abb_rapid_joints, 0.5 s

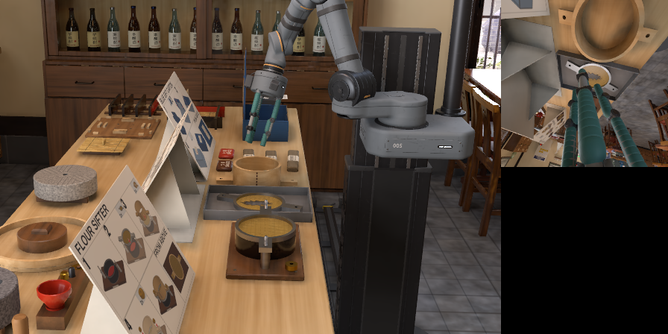R joints 76 56 16 131 25 50 -47, 17 -422 166, 34 -24 -91, -71 57 -41, 42. Torso joints 768. Base. Camera 2037 -394 772, -95 -2 -32, -3 100 2
MoveAbsJ [76.4,55.8,16.1,131.2,24.5,49.6,-46.9], vmax, fine, tool0;
g_MoveTo 41.9;
Set_torso [768.0];
Set_base [0.0,0.0,0.0];

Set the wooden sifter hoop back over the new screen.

MoveAbsJ [78.0,52.4,23.3,117.1,-6.0,46.4,-0.4], vmax, fine, tool0;
Set_base [0.2,0.0,0.0];
